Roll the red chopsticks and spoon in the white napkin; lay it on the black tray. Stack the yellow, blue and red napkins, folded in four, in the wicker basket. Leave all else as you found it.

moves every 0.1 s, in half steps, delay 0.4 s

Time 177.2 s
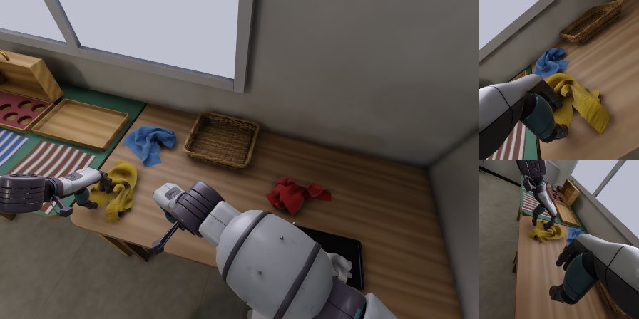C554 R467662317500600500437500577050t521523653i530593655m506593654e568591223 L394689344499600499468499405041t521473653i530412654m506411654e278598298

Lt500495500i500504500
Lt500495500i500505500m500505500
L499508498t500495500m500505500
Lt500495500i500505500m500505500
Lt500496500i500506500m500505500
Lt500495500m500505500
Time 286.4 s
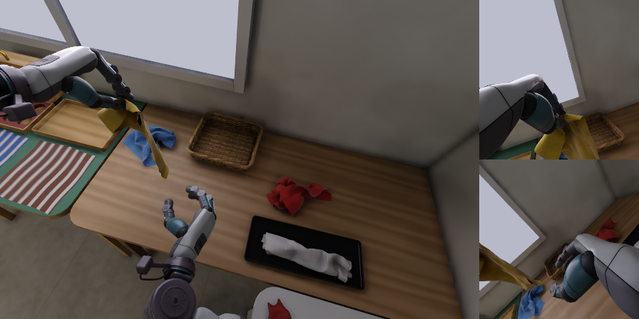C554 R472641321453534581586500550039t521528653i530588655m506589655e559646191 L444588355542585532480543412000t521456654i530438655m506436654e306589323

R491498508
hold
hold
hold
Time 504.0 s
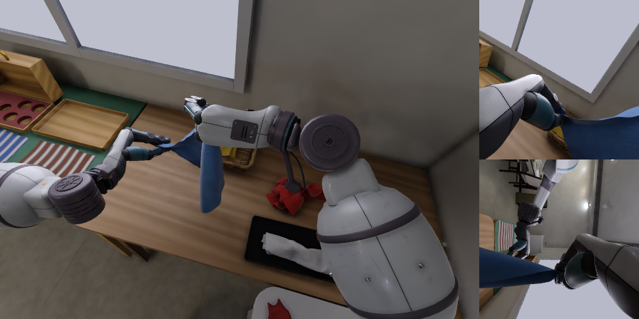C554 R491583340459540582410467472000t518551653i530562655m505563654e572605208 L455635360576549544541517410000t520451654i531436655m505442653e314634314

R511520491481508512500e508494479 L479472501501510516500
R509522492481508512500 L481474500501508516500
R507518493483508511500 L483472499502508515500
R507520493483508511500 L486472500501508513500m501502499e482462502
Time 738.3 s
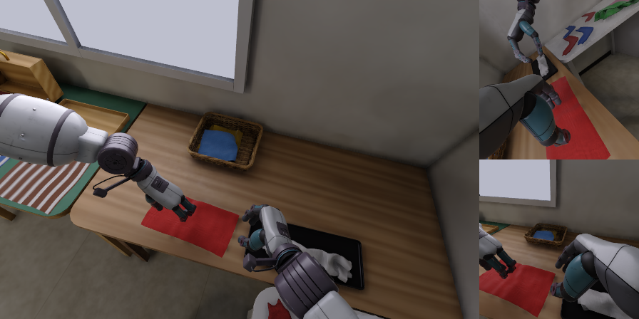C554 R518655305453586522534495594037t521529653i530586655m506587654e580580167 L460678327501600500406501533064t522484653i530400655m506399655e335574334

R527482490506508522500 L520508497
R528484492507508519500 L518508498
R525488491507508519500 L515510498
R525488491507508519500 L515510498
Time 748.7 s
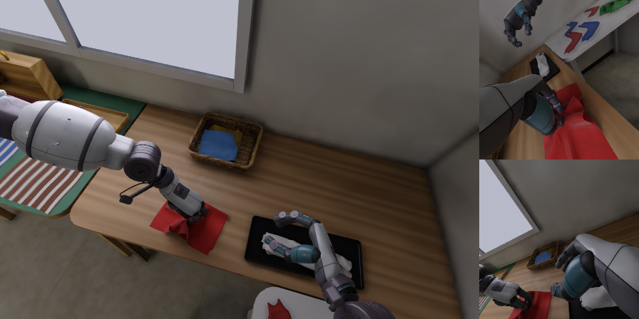C554 R535643299426551544551500586037t521529653i530586655m506587654e578586145 L473683326500600500406500533000t522451651i530431653m505430653e350577338

L500478500
L500478500
L500480500
L500488500
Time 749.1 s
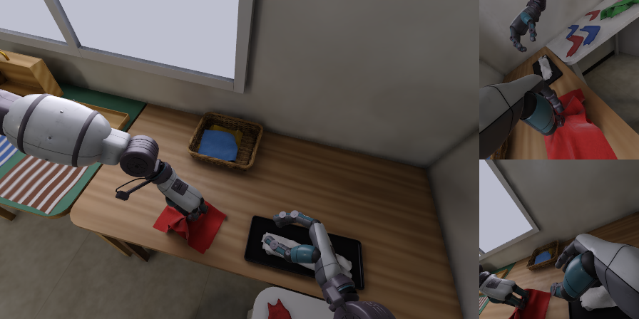C554 R535643299426551544551500586037t521529653i530586655m506587654e578586145 L473677326501600500406501533000t522451651i530431653m505430653e348574337

hold
hold
hold
hold
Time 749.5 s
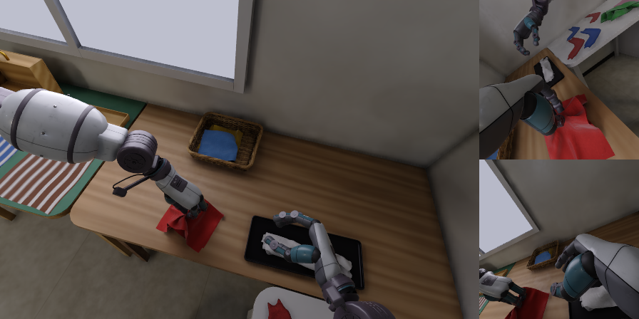C554 R535643299426551544551500586037t521529653i530586655m506587654e578586145 L473672326501600500406501533000t522451651i530431653m505430653e347572337

L500488500
L500474500e496480498
L500468500
L500468500
L500470500
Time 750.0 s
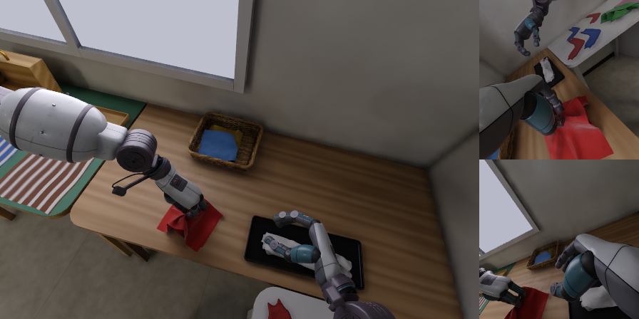C554 R535643299426551544551500586037t521529653i530586655m506587654e578586145 L473672326501600500406501533000t522451651i530431653m505430653e346572337

L501468502
L500466500
L500464500e494480499
L500464500e492478495
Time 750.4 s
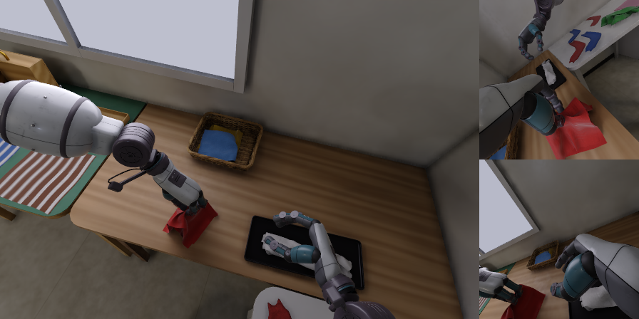C554 R535643299426551544551500586037t521529653i530586655m506587654e578586145 L473665326501600500406501533000t522451651i530431653m505430653e345568336

L500464500e495480496
L500464500
L500460504
L496462509
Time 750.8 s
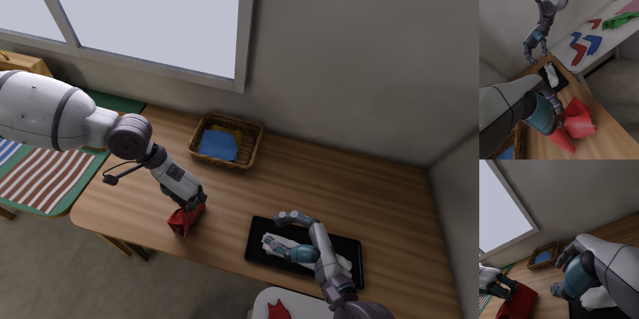C554 R535643299426551544551500586037t521529653i530586655m506587654e578586145 L473658326501600500406501533000t522451651i530431653m505430653e344565336

L492460514501498502500
L491460520e484480493
L489462523500498500500e484484493
L489470523500498500500
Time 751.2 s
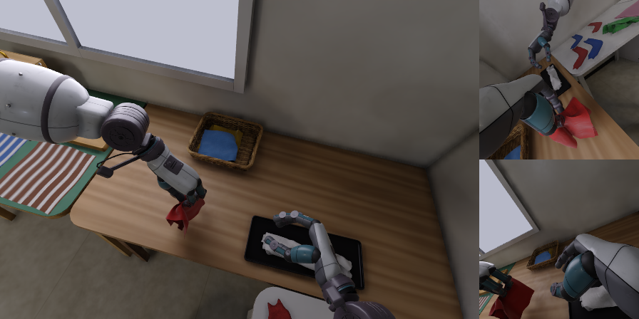C554 R535643299426551544551500586037t521529653i530586655m506587654e578586145 L473650326501600500406501533000t522451651i530431653m505430653e342562335

L487476525
L488480526501496502500
L487482529
L486486527500498500500
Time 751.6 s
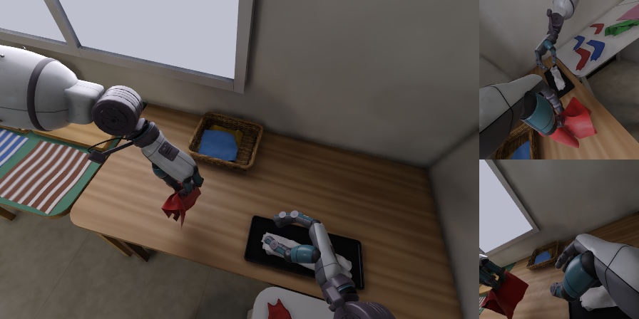C554 R535643299426551544551500586037t521529653i530586655m506587654e578585145 L471642331501600500405501532000t522451651i530431653m505430653e339558333

L485488528
L485490528498498501500
L485490528e488496496
L485494528500498500500
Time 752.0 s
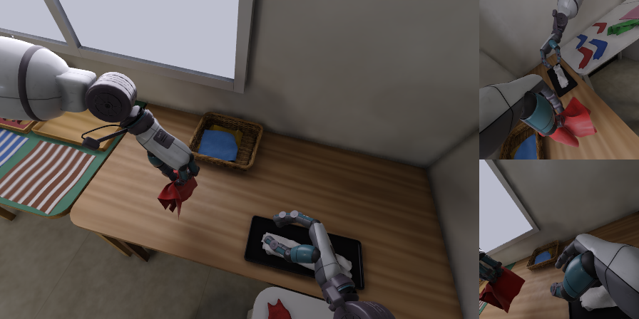C554 R535643299426551544551500586037t521529653i530586655m506587654e578585145 L468638336500600500405500530000t522451651i530431653m505430653e336558333

L485494528
L485496528500498500500
L485498526
L490500518
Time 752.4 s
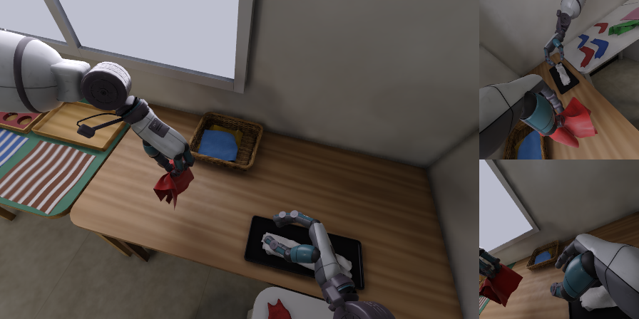C554 R535643299426552544551500586037t521529653i530586655m506587654e578586145 L464636342500600500404500529000t522451651i530431653m505430653e333559332

hold
hold
hold
hold
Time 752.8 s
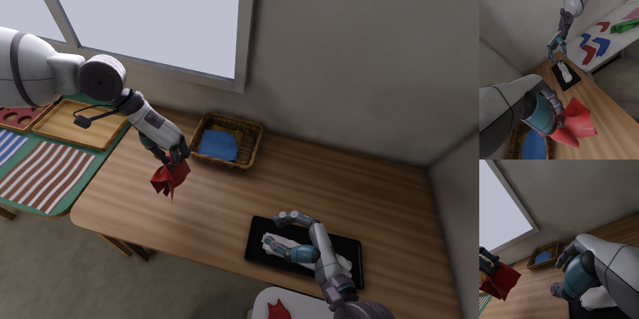C554 R535643299427552544551500586037t521529653i530586655m506587654e578586145 L461635348500600500404500528000t522451651i530431653m505430653e331560331

hold
hold
hold
hold
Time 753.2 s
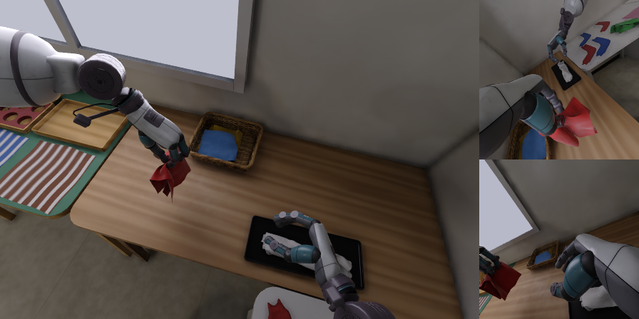C554 R535643299426551544551500586037t521529653i530586655m506587654e578586145 L461635348500600500404500528000t522451651i530431653m505430653e331560331

hold
hold
hold
hold
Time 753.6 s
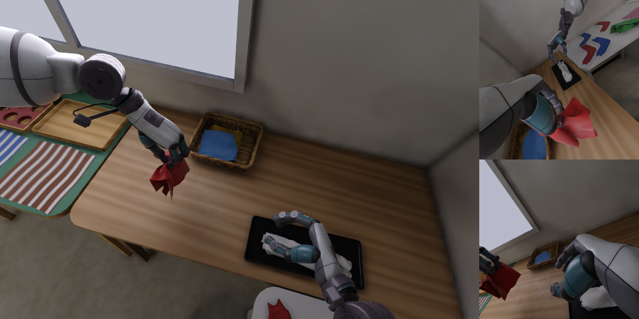C554 R535643299426551544551500586037t521529653i530586655m506587654e578586145 L461635348500600500404500528000t522451651i530431653m505430653e331560331

hold
hold
hold
hold
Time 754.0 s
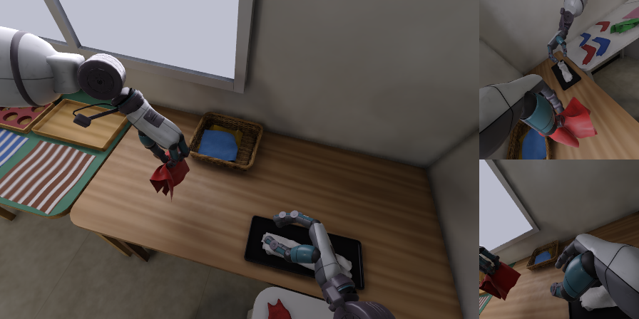C554 R535643299426551544551500586037t521529653i530586655m506587654e578586145 L461635348500600500404500528000t522451651i530431653m505430653e331560331

hold
hold
hold
B501500500
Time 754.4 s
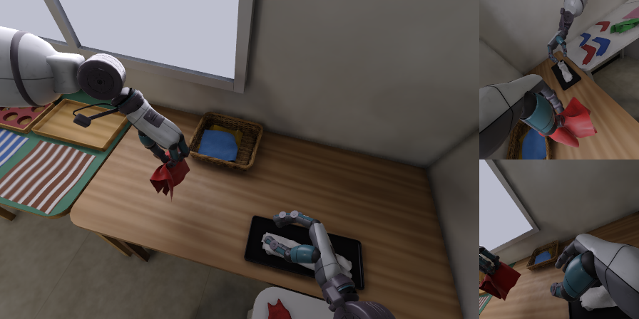C554 R535643299426551544551500586037t521529653i530586655m506587654e578586145 L461635348500600500404500528000t522451651i530431653m505430653e331560331

B509502500
B523505500
B539509499
B550511499
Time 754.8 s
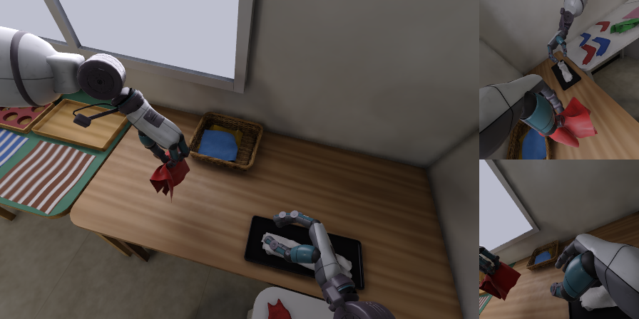C554 R535643299426551544551500586037t521529653i530586655m506587654e578586145 L461635348500600500404500528000t522451651i530431653m505430653e331560331

B554512499
B550511499
B540509499
B524505499
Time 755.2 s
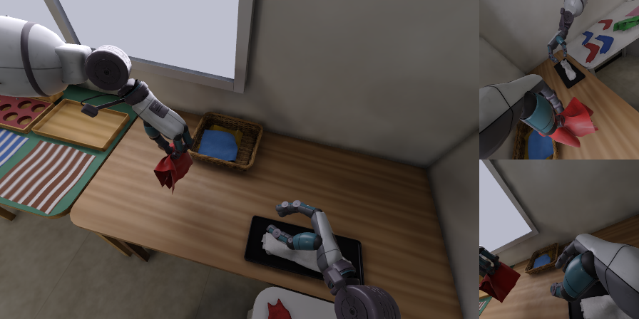C554 R538642309427551545552499586037t521529653i530586655m506587654e580586153 L464634358500600500404500528000t522451651i530431653m505430653e333560340

L496492490
hold
hold
hold
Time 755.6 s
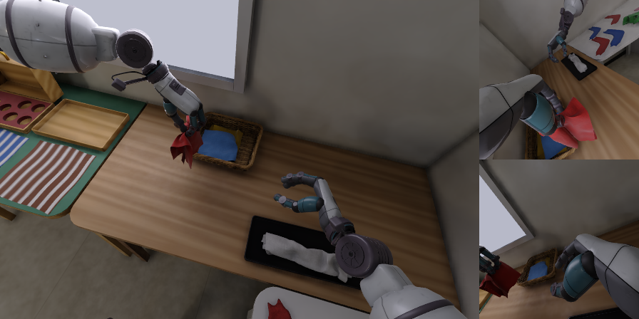C554 R544644330427552544551500586037t521529653i530586655m506587654e586586173 L471636379500600499404500528000t522451651i530431653m505430653e340560360

hold
hold
hold
hold
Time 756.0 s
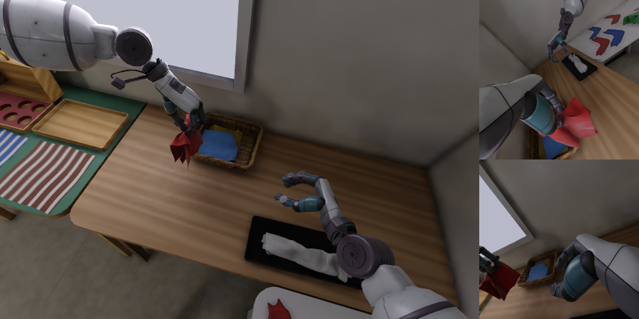C554 R544642328427551545552499586037t521529653i530586655m506587654e587586175 L471634377500600500404500528000t522451651i530431653m505430653e340560362

hold
hold
hold
L493500511
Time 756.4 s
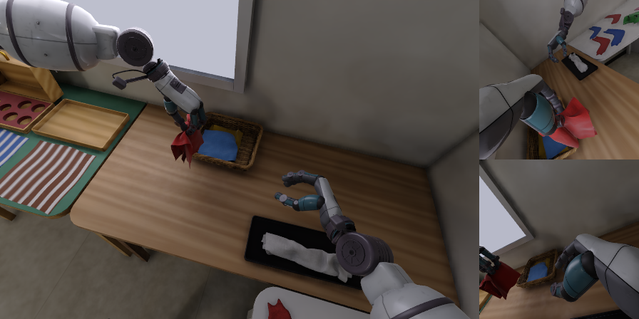C554 R545643330427552544552500586037t521529653i530586655m506587654e587586175 L471635379500600500404500528000t522451651i530431653m505430653e340560362

L486500523
L480500529
L481502531
L481502533
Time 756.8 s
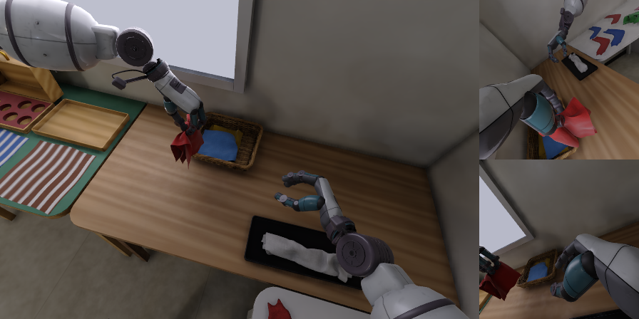C554 R545643329427551544552500586037t521529653i530586655m506587654e587586175 L471635379500600500404500528000t522451651i530431653m505430653e340560362

L482502535e494504499
L482500535e494502499
L482500535e497502499
L481502538
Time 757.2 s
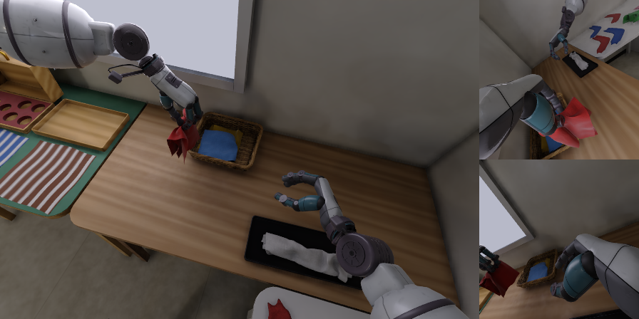C554 R544643329427552544552500586037t521529653i530586655m506587654e587586175 L467635384500600500404500528000t522451651i530431653m505430653e338562362

L482504539500498500500
L485504540
L487506539
L488506538
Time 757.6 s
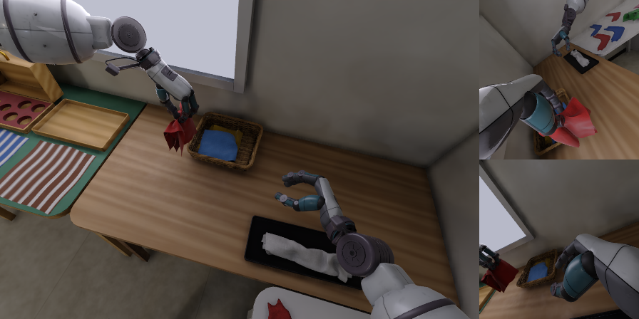C554 R545643329427551544552500586037t521529653i530586655m506587654e587585175 L463635392500600500404500528000t522451651i530431653m505430653e337563362

L490508537
L490514537e510504505
L492518536
L493518535
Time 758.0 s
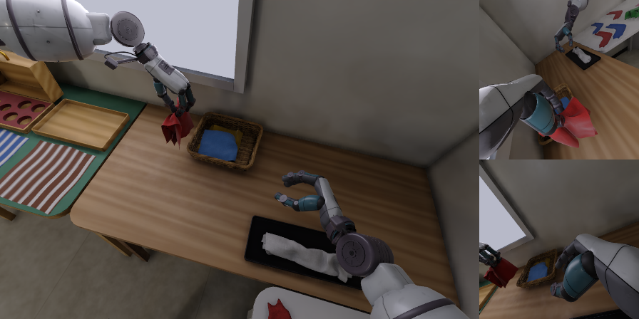C554 R545643329427552544552500586037t521529653i530586655m506587654e587586175 L459637400500600500404500527000t522451651i530431653m505430653e337566362

L494520532
L495522529
L495524526
L498522527
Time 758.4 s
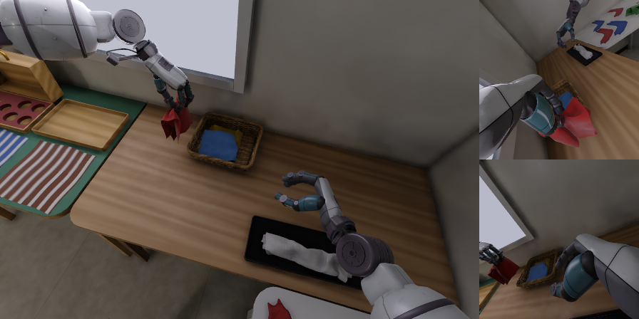C554 R545643329427552544552500586037t521529653i530586655m506587654e587586175 L457640408500600499404500527000t522451651i530431653m505430653e339567363

L499520524
L500512514
hold
L500500500
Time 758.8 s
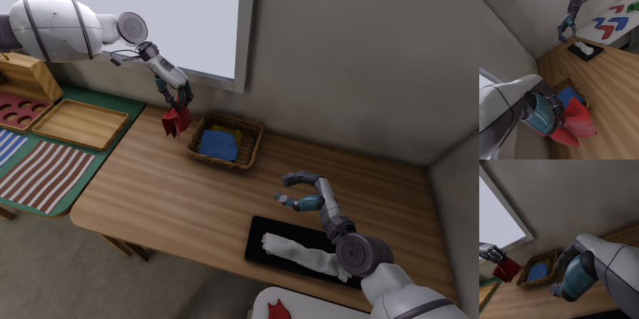C554 R545643329427552544552500586037t521529653i530586655m506587654e587586175 L456644414500600499404500528000t522451651i530431653m505430653e341571364

hold
hold
hold
hold
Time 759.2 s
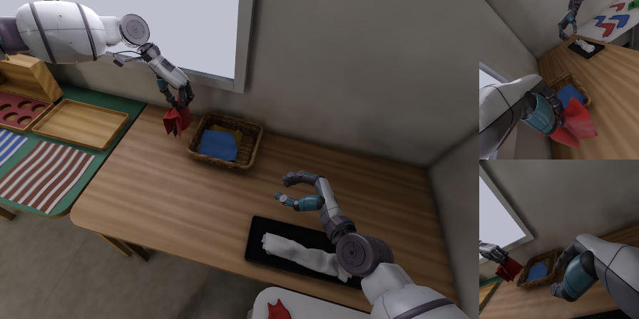C554 R545643329427552544552500586037t521529653i530586655m506587654e587586175 L456646417500600500404500527000t522451651i530431653m505430653e343573365

hold
hold
hold
hold
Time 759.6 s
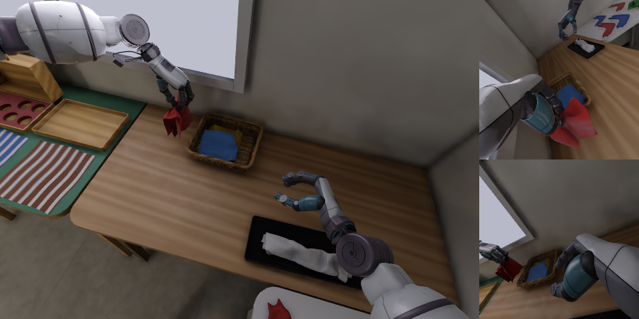C554 R545643329427551544552500586037t521529653i530586655m506587654e587586175 L456646417500600500404500527000t522451651i530431653m505430653e343573365

hold
hold
hold
hold
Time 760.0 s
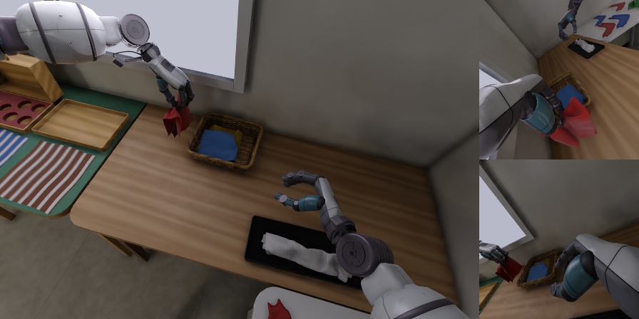C554 R545643329427551544552500586037t521529653i530586655m506587654e587586175 L456646417500600500404500527000t522451651i530431653m505430653e343573365

L500510500
L502520499e503502501
L503526498e507506503
L506524499e506504501
L505524497
L508522497
L508524497
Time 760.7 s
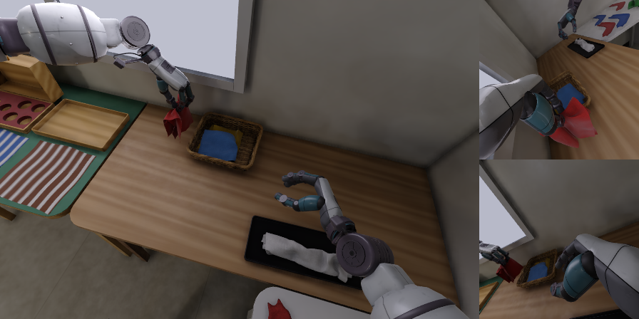C554 R545643329427552544552500586037t521529653i530586655m506587654e587586175 L456649417500600500404500527000t522451651i530431653m505430653e343573365

L511520498
L514520496503500501500
L517518494
L522516493501500502500
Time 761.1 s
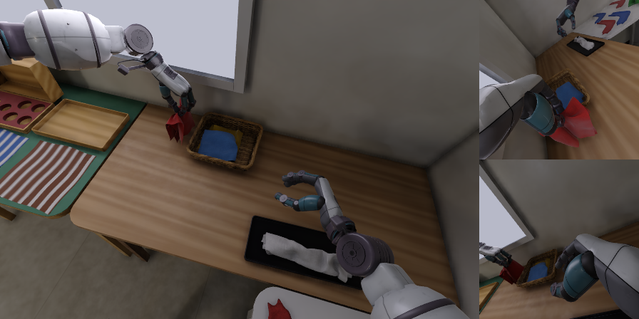C554 R545643329427551544552500586037t521529653i530586655m506587654e587586175 L457654416500600500404500527000t522451651i530431653m505430653e345575365

L526514493499500503500
L530514491
L530514491502500503500e528496506
L530512491e530492507
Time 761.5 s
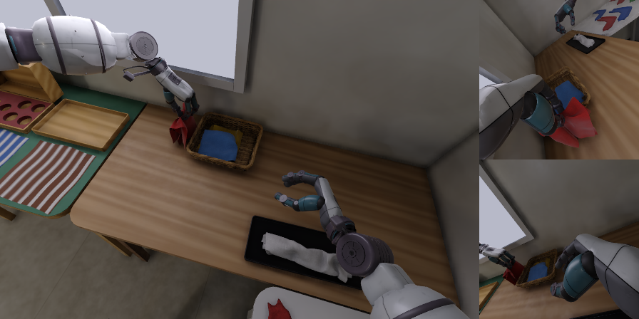C554 R545643329427552544552500586037t521529653i530586655m506587654e587586175 L460658416499600501404499528000t522451651i530431653m505430653e347577366

L528510492502500503500
L526510493503500505500
L525512491501500506500
L526510493501500506500
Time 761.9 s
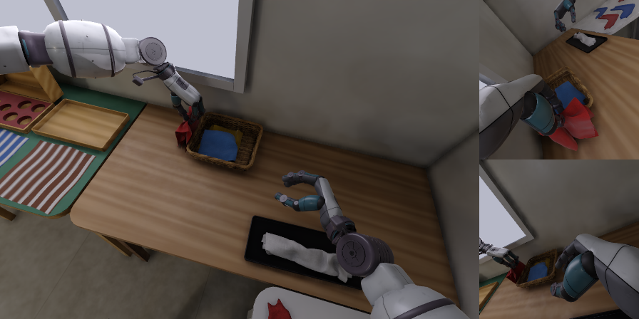C554 R545643329427552544552500586037t521529653i530586655m506587654e587586175 L466661414497600501404497527000t522451651i530431653m505430653e352577367

L525510494501500506500
L522510493503500508500
L522508493
L522506493503500505500
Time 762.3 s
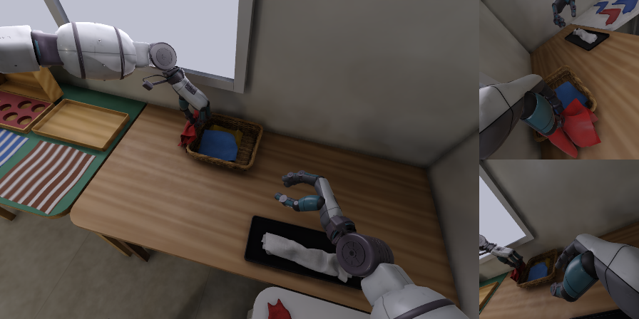C554 R545643329427552544552500586037t521529653i530586655m506587654e587586175 L472663412494600502404494527000t522451651i530431653m505430653e359576368

L517508494503500505500e527486502
L511504495e517490501
hold
hold
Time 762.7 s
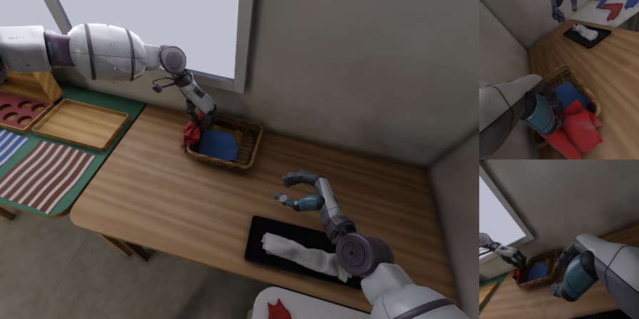C554 R545643329427552544552500586037t521529653i530586655m506587654e587586175 L477665411489599503404489527000t522451651i530431653m505430653e365576369

hold
hold
hold
hold
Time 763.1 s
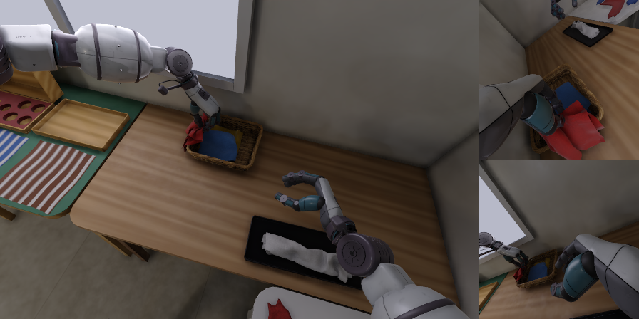C554 R545643329427551544552500586037t521529653i530586655m506587654e587586175 L479666410487599505405486527000t522451651i530431653m505430653e368574369

L508502497500500504500
L515504498500500507500
L522504493501500509500
L522506493504500510500
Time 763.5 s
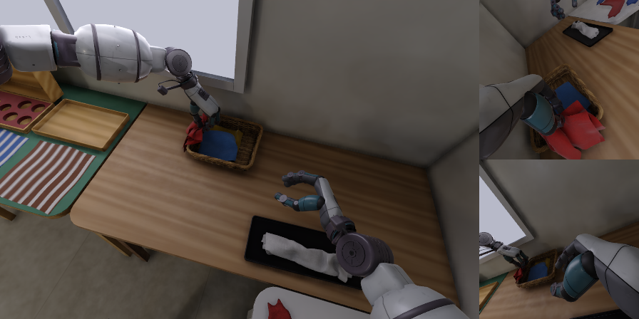C554 R545643329427551544552500586037t521529653i530586655m506587654e587586175 L479666410487599505405486527000t522451651i530431653m505430653e368574369

L525506494504500510500
L525506494504500510500
L524506492502500511500
L524506492503500512500e547484496
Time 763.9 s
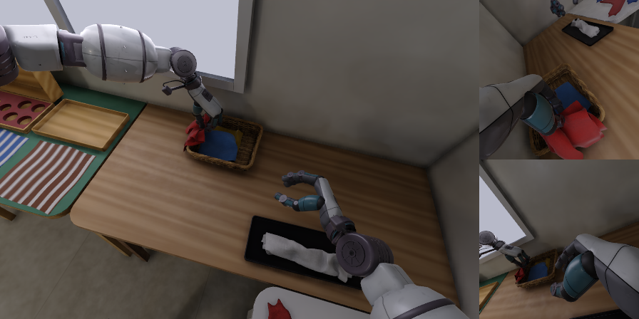C554 R545643329427552544552500586037t521529653i530586655m506587654e587586175 L481667410483598504405482527000t522451651i530431653m505430653e373574369

L525506494505500511500
L524504492504500510500
L519506493503500508500
L518504496503500508500
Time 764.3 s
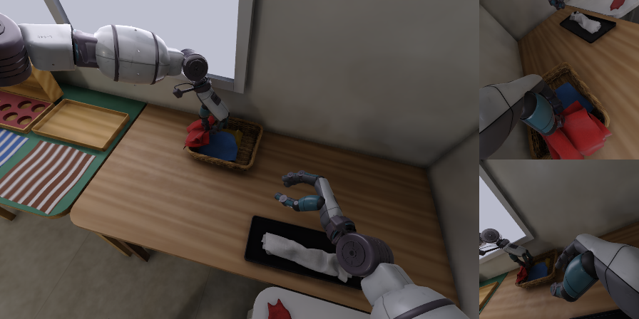C554 R545643329427552544552500586037t521529653i530586655m506587654e587586175 L486668408476597506407475527000t522451651i530431653m505430653e381573369

hold
hold
L500500500
hold
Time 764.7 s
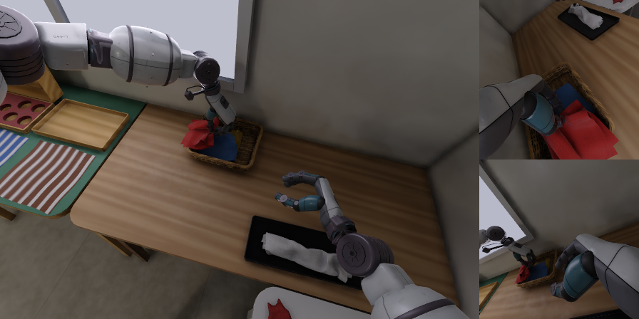C554 R545643329427551544552500586037t521529653i530586655m506587654e587586175 L490669407469595508409468526000t522451651i530431653m505430653e390571369

hold
L507500500501500502500
L513502499502500503500
L520502497502502503500
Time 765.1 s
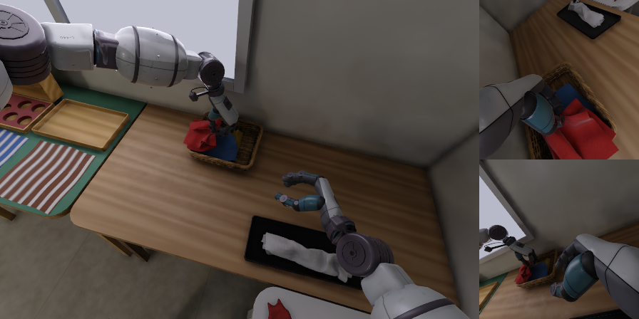C554 R545643329427551544552500586037t521529653i530586655m506587654e587586175 L492669407467594509410466526000t522451651i530431653m505430653e392570368

L521504499502502503500
L522504498500502504500
L521506499501502506500e538498493
L522506498503502505500
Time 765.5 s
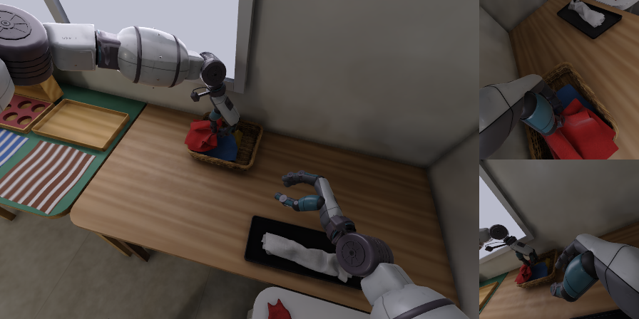C554 R545643329427552544552500586037t521529653i530586655m506587654e587586175 L493670407466593510410464526000t522451651i530431653m505430653e394570368

L522506498503500505500
L522506498503500505500
L522510498503502505500
L521512499502502503500
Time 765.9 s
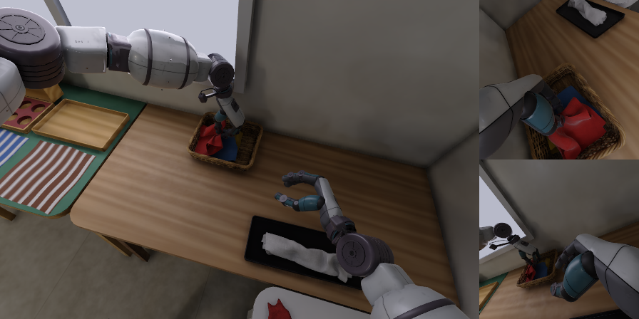C554 R545643329427552544552500586037t521529653i530586655m506587654e587586175 L497671406463592511412461527000t522451651i530431653m505430653e401571367

L520512497500502504500
L518510498500502504500
L517512497502502503500
L513514499502500503500
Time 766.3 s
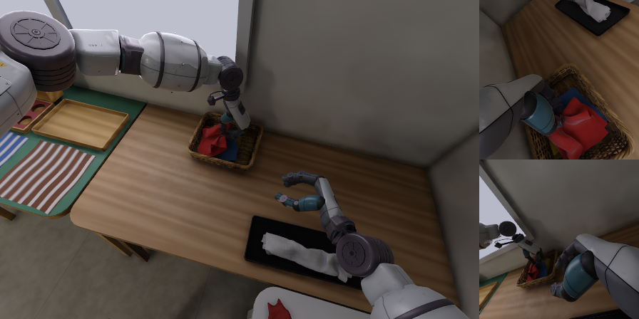C554 R545643329427552544552500586037t521529653i530586655m506587654e587586175 L502672406460590513413457527000t522451651i530431653m505430653e408572365

L512512497502500503500
L508508497
hold
hold
